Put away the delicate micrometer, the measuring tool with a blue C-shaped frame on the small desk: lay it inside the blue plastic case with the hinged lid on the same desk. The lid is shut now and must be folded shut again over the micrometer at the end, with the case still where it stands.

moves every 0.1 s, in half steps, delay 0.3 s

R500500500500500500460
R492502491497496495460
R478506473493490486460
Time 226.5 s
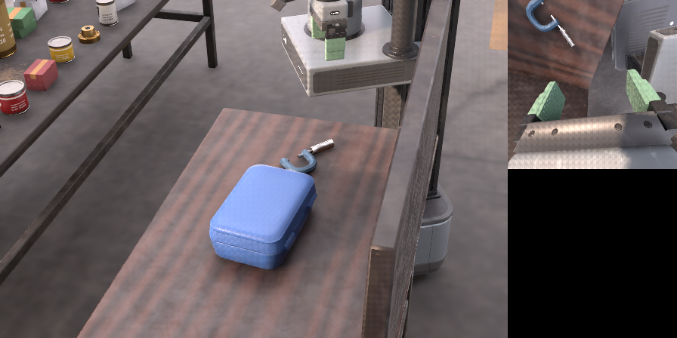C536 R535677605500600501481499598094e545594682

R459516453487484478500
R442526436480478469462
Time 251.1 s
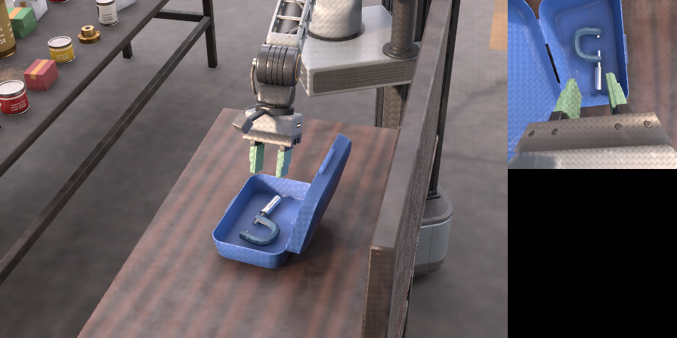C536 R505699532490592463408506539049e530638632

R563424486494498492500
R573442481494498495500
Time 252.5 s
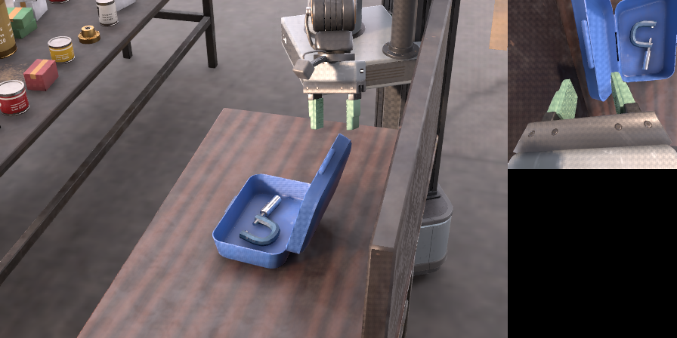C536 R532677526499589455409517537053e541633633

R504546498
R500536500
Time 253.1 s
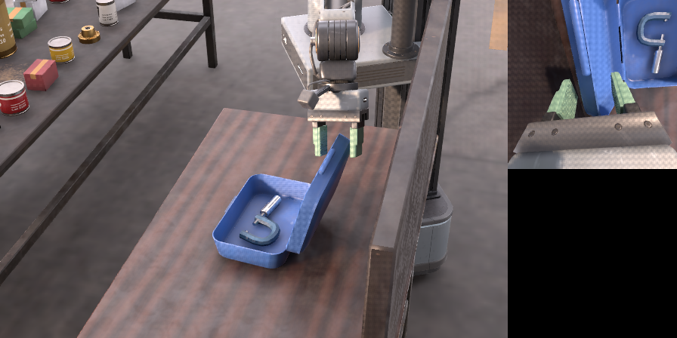C536 R532690525499589455409517537053e541635632

R443486525495500490500
R452494519495500490540
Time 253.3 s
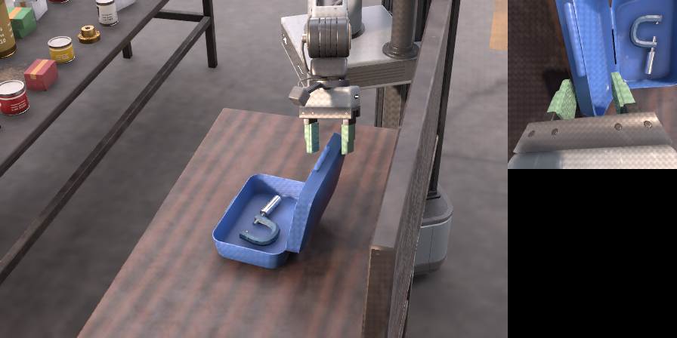C536 R527687527500589455409519537053e538633634

R453512517496500489540
R447532520496500489540
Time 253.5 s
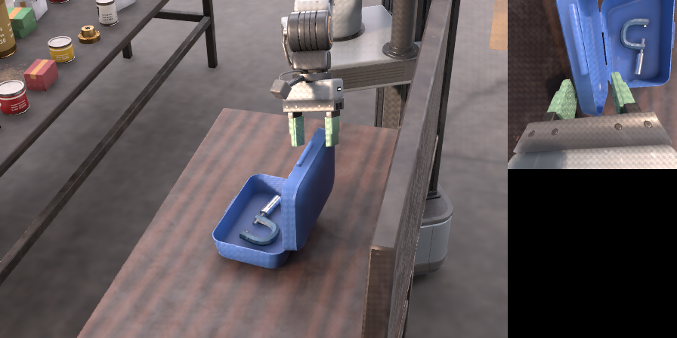C536 R519685531504588452410524536053e535629636

R449544522495500488538
R453550520495500488500
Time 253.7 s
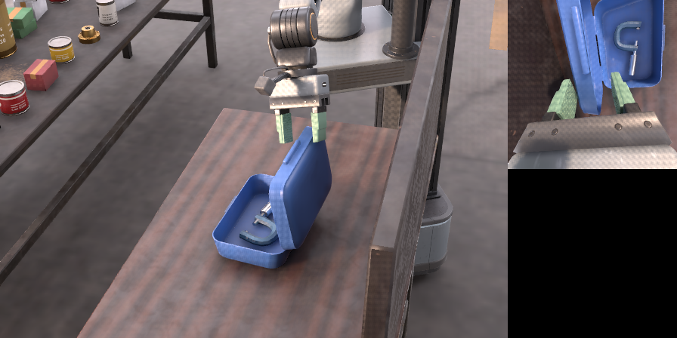C536 R514687532508587451411528536060e532628637

R459558517496500489500
R466564515497500492500
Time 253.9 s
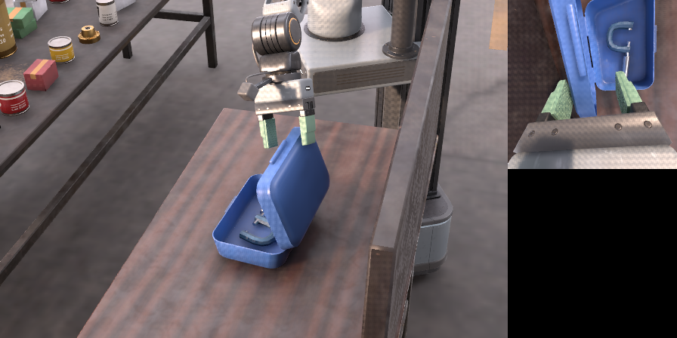C536 R510691534511586450412532535074e528628638

R474560512497500495500
R478550510
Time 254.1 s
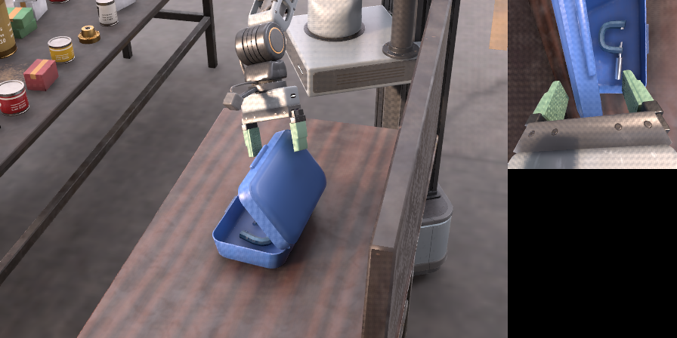C536 R504699536516584448414537535094e525630638

R472532510
R464516511501500501500
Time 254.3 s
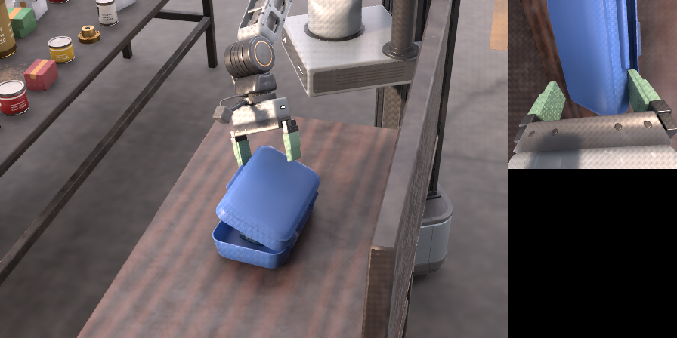C536 R502704537517583448414539534094e522633638

R451504507503500505500
R444500504505500510500
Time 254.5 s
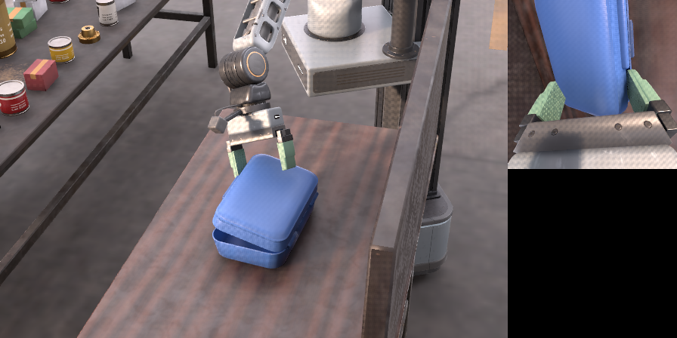C536 R498709539517583448414539534094e521634637

R452496503505500515500
R465492506507500519500
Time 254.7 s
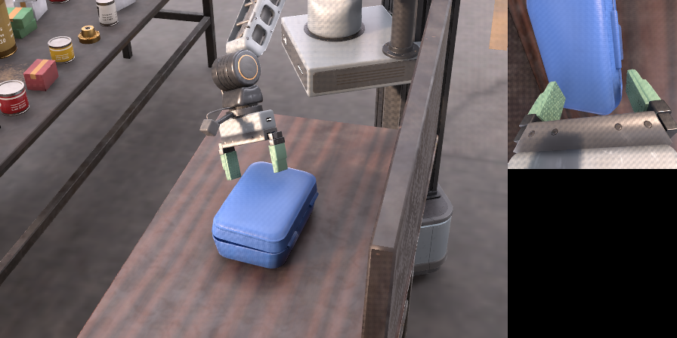C536 R493709539515585449413536535094e519636637

R476494509508500518500
R479498508507502514500
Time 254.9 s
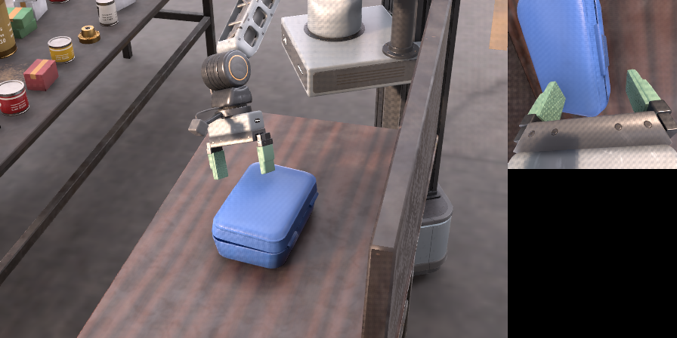C536 R489709539511586450412532535094e517638637

R485508505
R492516503500500503500
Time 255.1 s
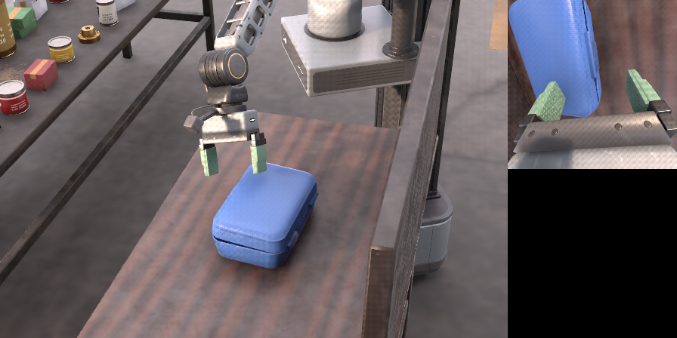C536 R486708540505588453410525536094e517638637

R496520502
R499518501
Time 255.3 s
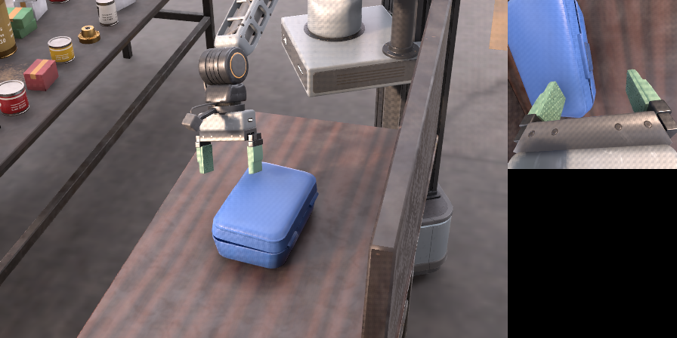C536 R484708541502589454409521537094e517638637

R500520500
R500522500
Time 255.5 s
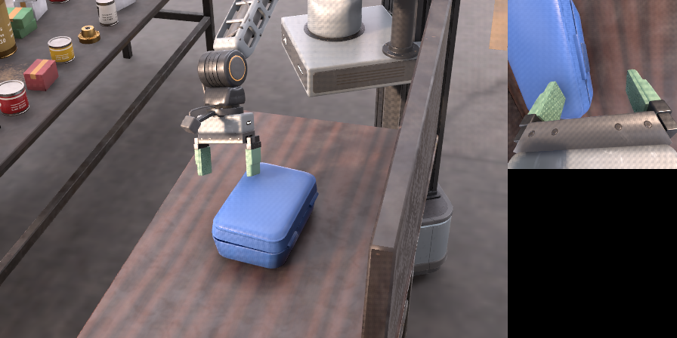C536 R483710541502588453409521536094e517638637

R500526500
R500530500
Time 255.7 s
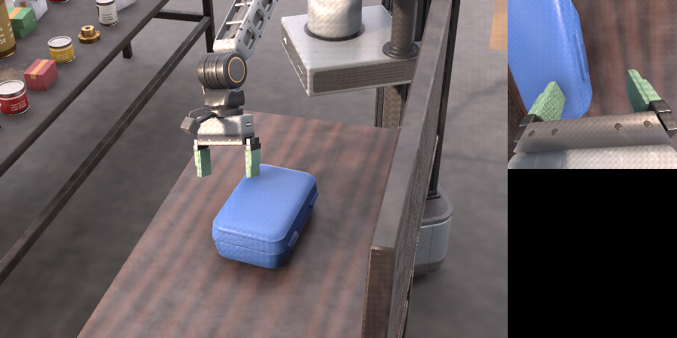C536 R483710541503588453409522536094e516639637

hold
hold
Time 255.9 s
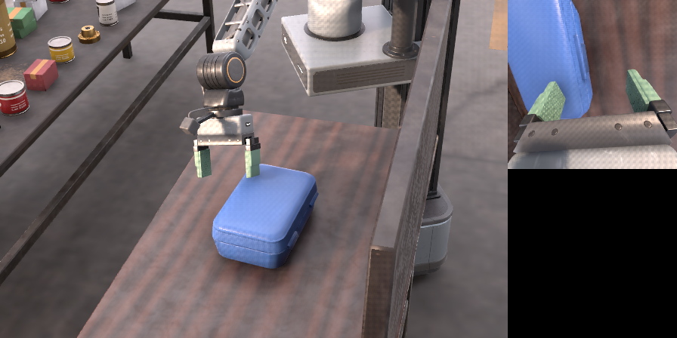C536 R483711541503588452410523536094e516639637

R500516500
R501498501
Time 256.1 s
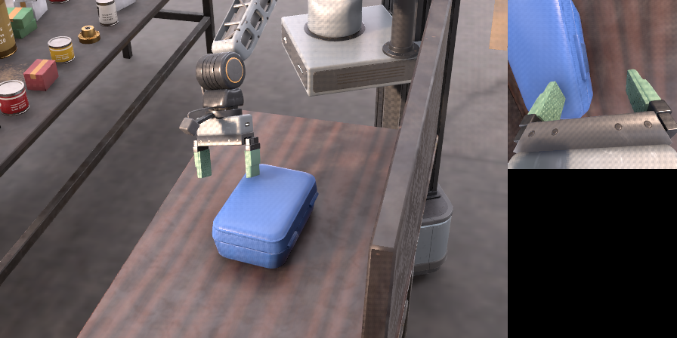C536 R483711541504587452410524536094e516639637

R500472506
R501444508
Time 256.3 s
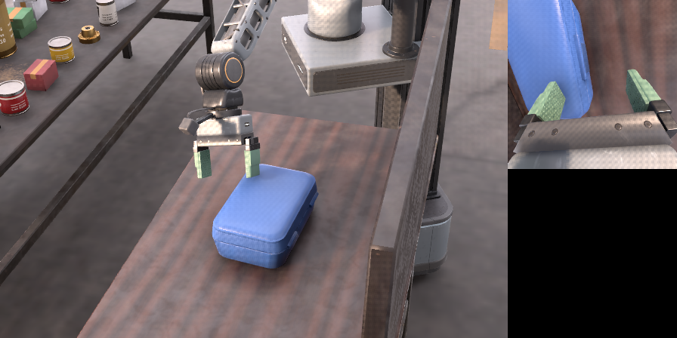C536 R483711541504588452410524536094e516639637

R501430511
R502434515
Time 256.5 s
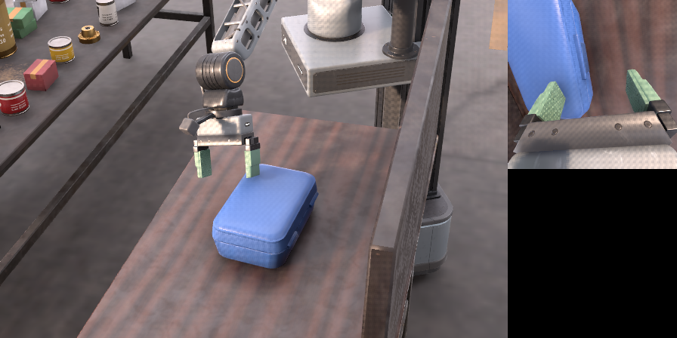C536 R484709542503588453410522536094e517637638

R506432524
R509430532
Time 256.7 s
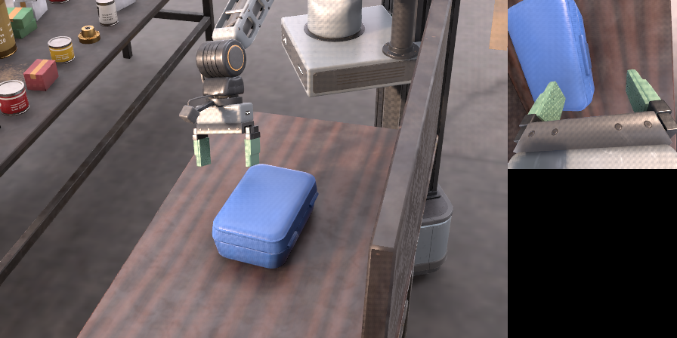C536 R484699543502588453409521536094e518633639

R509442529
R506462521
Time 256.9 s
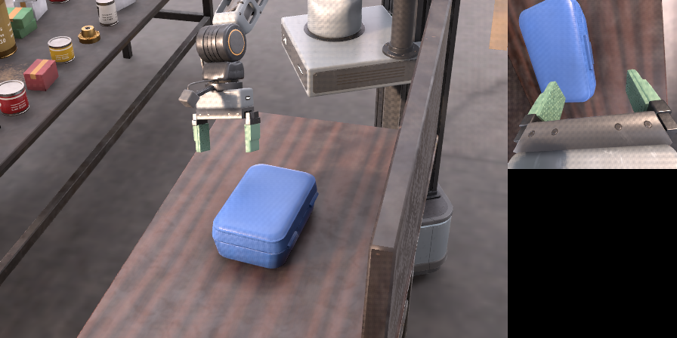C536 R484694545502589454409521536094e519628642

R502482510
hold
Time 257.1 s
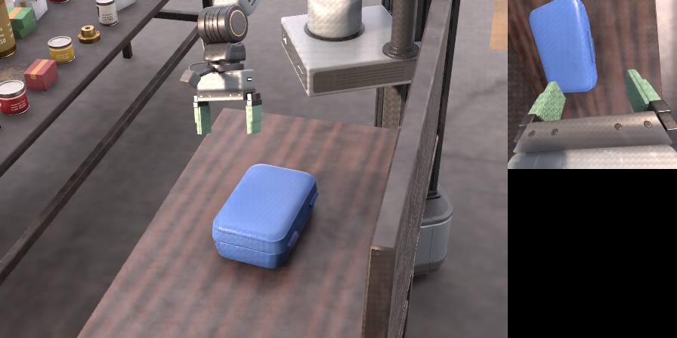C536 R485687548502588453409521536094e520622646

hold
hold
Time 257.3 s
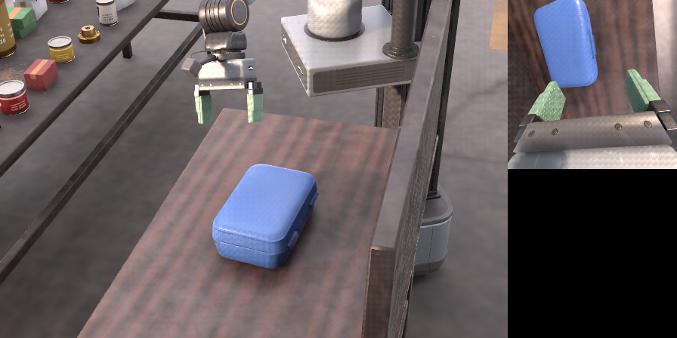C536 R486685550502588453409521536094e521621647

hold
hold
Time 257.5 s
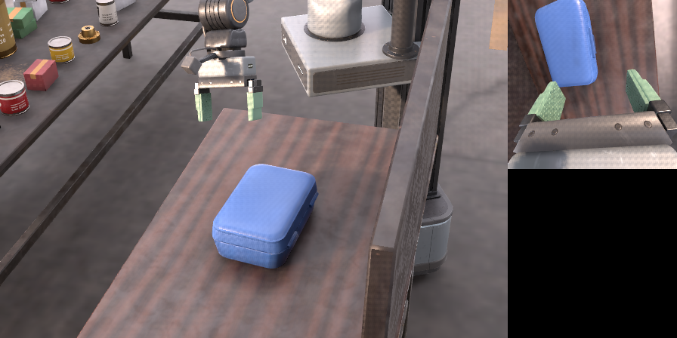C536 R486685550502589454409521536094e521621647

hold
hold
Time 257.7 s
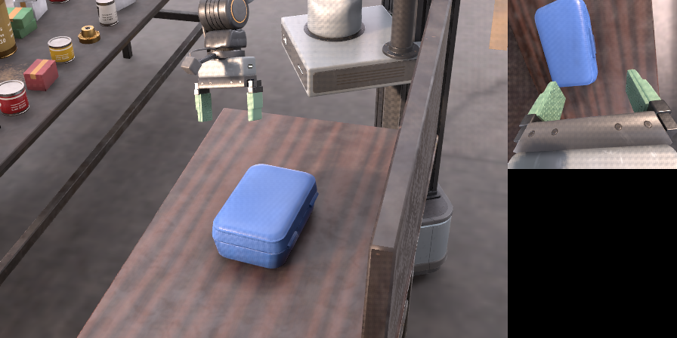C536 R485685550502589454409521536094e521621647

hold
hold
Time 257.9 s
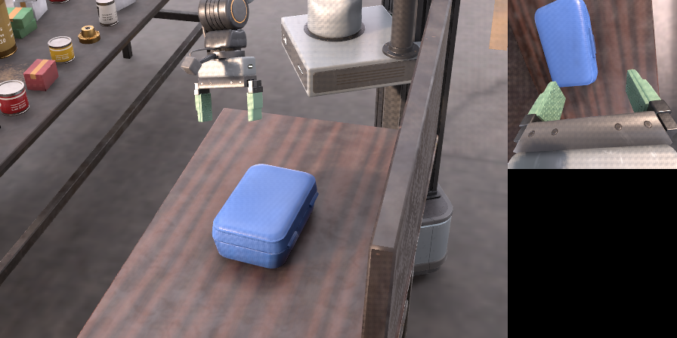C536 R485685550502589454409521536094e521621647

hold
hold
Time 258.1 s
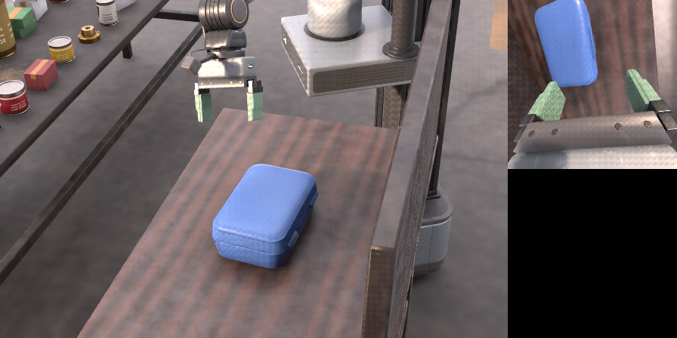C536 R485685550502589454409521536094e521621647

done
